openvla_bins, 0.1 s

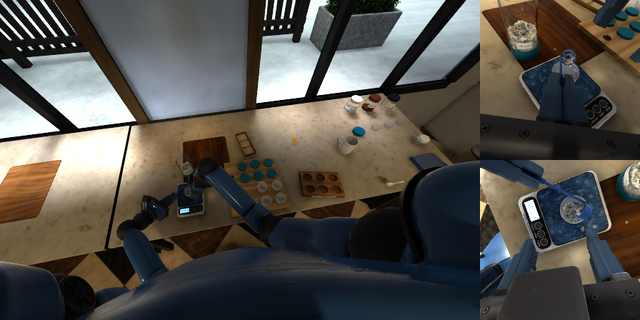R -214 135 820, -42 49 76, -1 -84 54, 66. L -316 175 833, 45 -39 80, 85 46 -25, 6. Base. Head -10 57. Camera 922, 0 -54 -84

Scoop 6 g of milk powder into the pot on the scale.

128 128 128 128 128 128 180 129 125 126 121 123 131 0 128 128 128 128 128
